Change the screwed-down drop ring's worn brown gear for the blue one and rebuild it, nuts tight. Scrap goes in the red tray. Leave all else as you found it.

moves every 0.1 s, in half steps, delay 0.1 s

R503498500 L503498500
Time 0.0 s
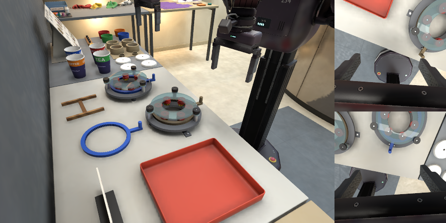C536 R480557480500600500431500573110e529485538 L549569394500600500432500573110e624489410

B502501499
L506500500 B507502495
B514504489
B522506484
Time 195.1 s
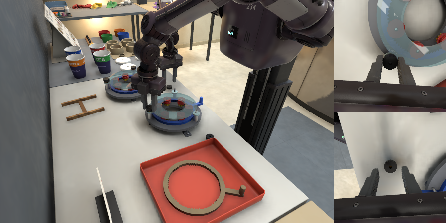C536 R504620477500600500410500457042e496522544 L485611407500600500585500447026e544503375

L506498498500608500500e498500504
L506498498500608500500e497502503
L506498498500608500500e497504500
L506498498500608500500e497508497
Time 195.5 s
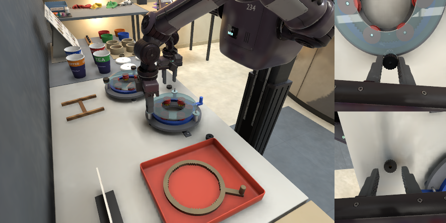C536 R504620477500600500410500457042e496522544 L485611407500600500517500402026e544502375

L506498498500608500500
L506498498500606500500e498502504
L506498498500608500500e496510495
L506498498500608500500e497504500
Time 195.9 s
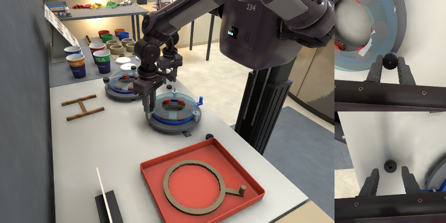C536 R504620477500600500410500457042e496522544 L485611407500600500439500421026e544502375

L506498498500608500500e497504503
L506498498500608500500e497506503
L505498496500608500500e496506501
L505498496500608500500
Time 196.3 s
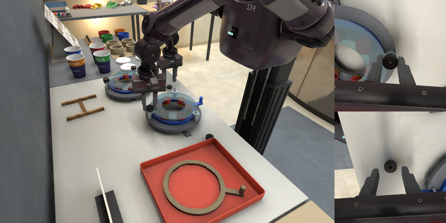C536 R504620477500600500410500457042e496522544 L485611407500600500400500493026e544502375

L505498496500608500500
L505498496500582500500
L505498496499538498500
hold
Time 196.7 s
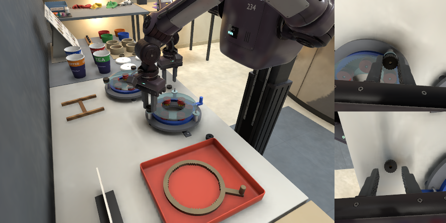C536 R504620477500600500410500457042e496522544 L485611407500600500423500563026e544499378

hold
hold
L505498496500500500510
hold
L505498496499498498500
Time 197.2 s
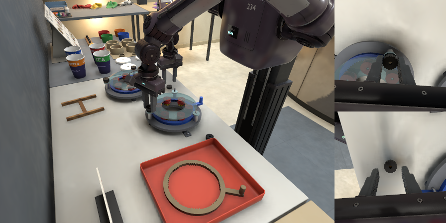C536 R504620477500600500410500457042e496522544 L485611407500600500426499567026e544499378

hold
hold
hold
L501500502500474500500
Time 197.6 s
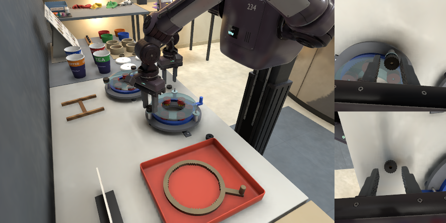C536 R504620477500600500410500457042e496522544 L485611406500600500425500566036e544499378

L503500500500430500500
L504498499500402503500
L503498497500392503500
L502498499500392500500
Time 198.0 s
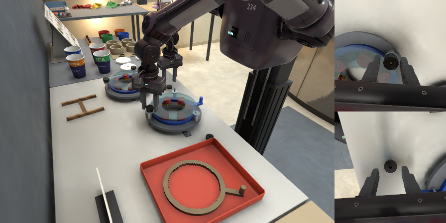C536 R504620477500600500410500457042e496522544 L485611407500600500404500527036e544502375

L503498500500392500500
L503500500500392500500
L503500500500392500500
L502498499500392500500
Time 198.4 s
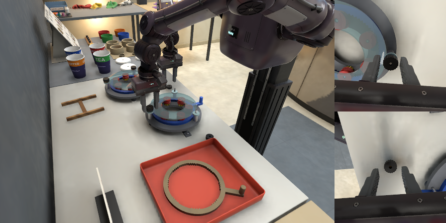C536 R504620477500600500410500457042e496522544 L485611407500600500416500446036e543509370

L504498499500392500500
L504500499500394500500
L502500499498392501500e497518497
L503498500498392501500e497506503
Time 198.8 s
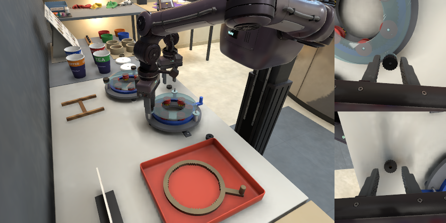C536 R504620477500600500410500457042e496522544 L485611407500600500483500401036e543516366

L503498500500392500500e498504501
L503498500500392500500e498504501
L504500499500392500500e498500504
L503498500500392500500e498502501
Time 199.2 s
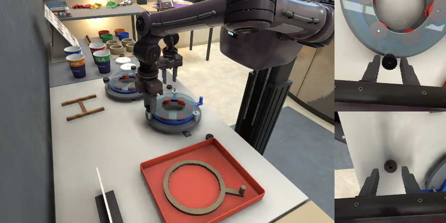C536 R504620477500600500410500457042e496522544 L485611407500600500562500422036e542517366

L503498500500392500500e498498504
L502498499498392501500e498498504
L504498499498392501500e498504501
L504500499500392500500e498500504
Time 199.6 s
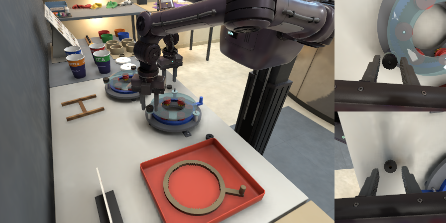C536 R504620477500600500410500457042e496522544 L485611407500600500600500494036e542516366

L503500500500392500500e498504501
L502498499500392500500e497504503
L503498497500392500500e498504501
L503498500501392502500e498500504
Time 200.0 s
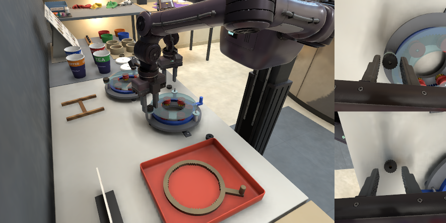C536 R504620477500600500410500457042e496522544 L485611407500600500571500570036e542517366

L503500500501392502500
L504498499500392500500e497504503
L504500499500392500500
L502498499500416500500e497512500
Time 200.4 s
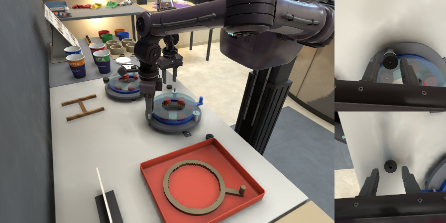C536 R504620477500600500410500457042e496522544 L485611407500600500496500600036e542518366

L503500497500460500500
hold
hold
L503498500500500500472
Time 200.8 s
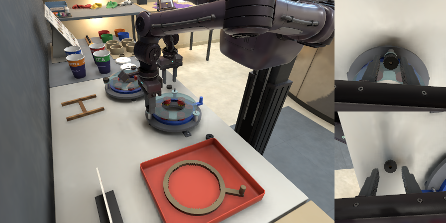C536 R504620477500600500410500457042e496522544 L485611407500600499459500591036e542519365

hold
hold
hold
hold
hold
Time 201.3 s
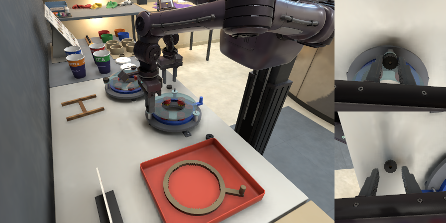C536 R504620477500600500410500457042e496522544 L485611407500600499459501591027e542519365

L503498497500526500500
L503498497500570500500
L503498497500600500500e501478510
L503498497500608500500
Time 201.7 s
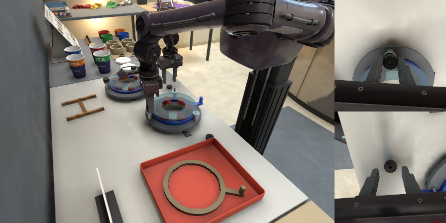C536 R504620477500600500410500457042e496522544 L485611407500600500483500599027e542518366

L503498497500608500500e500472516
L504498499500608500500
L504498499500608500500e500470521
L504498499500608500500
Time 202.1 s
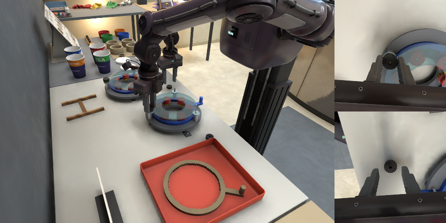C536 R504620477500600500410500457042e496522544 L485611407500600500561501579027e543511368

L504498499500608500500
L504498499500608500500e499474527
L504498499499608498500
L504498499499608498500e497492515
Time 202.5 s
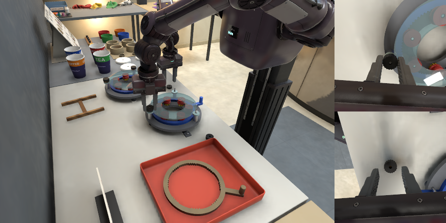C536 R504620477500600500410500457042e496522544 L485611407499600500600501507027e544505373

L504498499499608498500e497502505
L506498498499608498500e497504503
L506498498499608498500e497504505
L506498498499608498500e495502507
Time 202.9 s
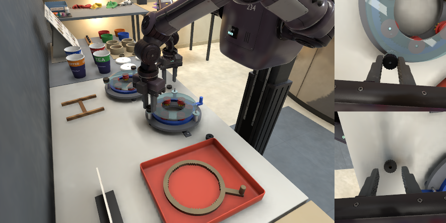C536 R504620477500600500410500457042e496522544 L485611407499600500572500431027e544503374

L506498498499608498500e495502507
L506498498499608498500e497504505
L506498498499608498500e497504505
L506498498500608500500e495502507
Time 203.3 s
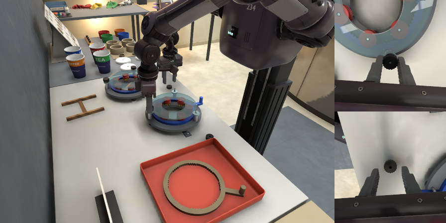C536 R504620477500600500410500457042e496522544 L485611407500600500497500400027e544503374

L506498498500608500500e497502505
L506498498498608501500e495504504
L506498498498608501500e497504503
L506498498500608500500e497502505
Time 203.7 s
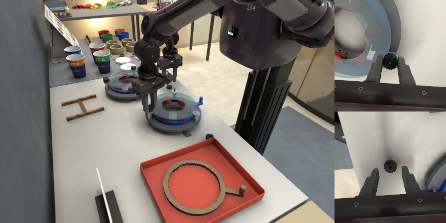C536 R504620477500600500410500457042e496522544 L485611407500600500424500435027e544503374

L505498496500608500500e497502505
L505498496498608501500e497504503
L505498496498608501500
L505498496500608500500
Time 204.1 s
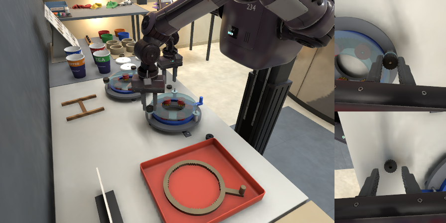C536 R504620477500600500410500457042e496522544 L485611407500600500401500514027e544503375

L505498496500582500500
L505498496500538500500
L505498496500510500500
hold
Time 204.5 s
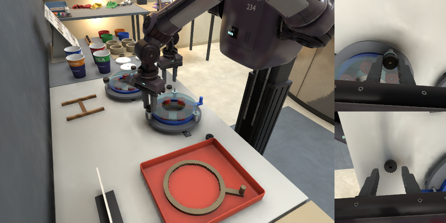C536 R504620477500600500410500457042e496522544 L485611407500600500425500566027e544499378

hold
L505498496500498500510
L505498496500498500509
hold
hold
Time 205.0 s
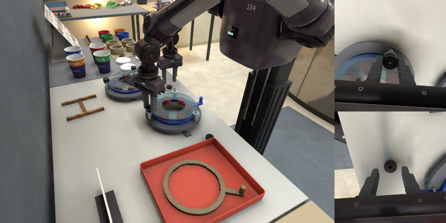C536 R504620477500600500410500457042e496522544 L485611407500600500426500567029e544499378

hold
L501500502
L501500502500476500500
L503498500500436500500
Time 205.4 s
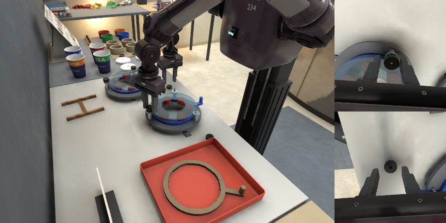C536 R504620477500600500410500457042e496522544 L485611407500600500425500566036e544499378

L503498497498408501500
L503500497498400501500
L502498499501400502500
L503498500501398502500
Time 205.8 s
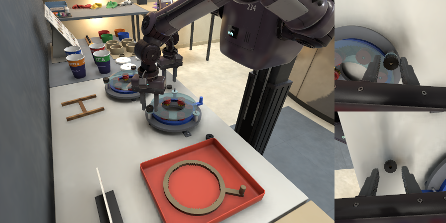C536 R504620477500600500410500457042e496522544 L485611407500600499401500511036e543504374

L503500500500400500500
L503500500500400500500
L503498500500400500500
L503498497500400500500
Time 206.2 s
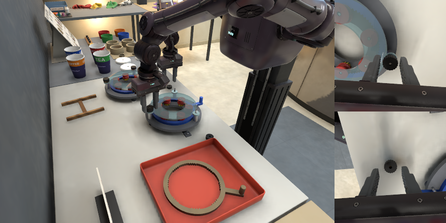C536 R504620477500600500410500457042e496522544 L485611407500600500422500438036e543510369

L504498499500400500500
L503498500500400500500
L502500499498398501500e496512501
L503500500498398501500
